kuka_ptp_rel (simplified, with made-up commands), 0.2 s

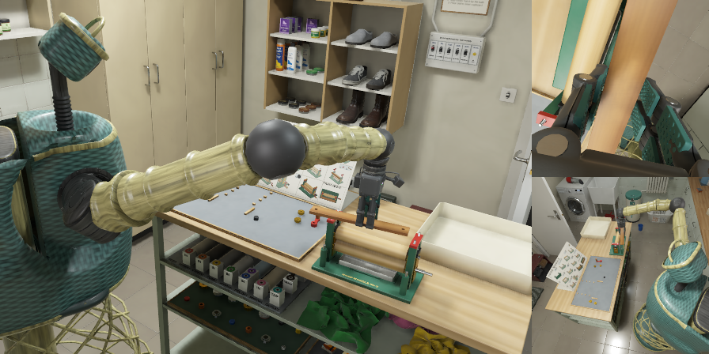R joints 136 47 35 92 -60 -74 79, 782 -412 228, -1 0 -100, -80 -60 1, 39. Torso joints 627. Base. Camera -106 -1324 908, 46 78 -41, 87 -49 4

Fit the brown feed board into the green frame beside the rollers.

PTP_REL {A1 -0.40, A2 0.21, A3 -0.79, A4 -2.09, A5 0.34, A6 -0.21, A7 1.90}
GRIP(29.6)
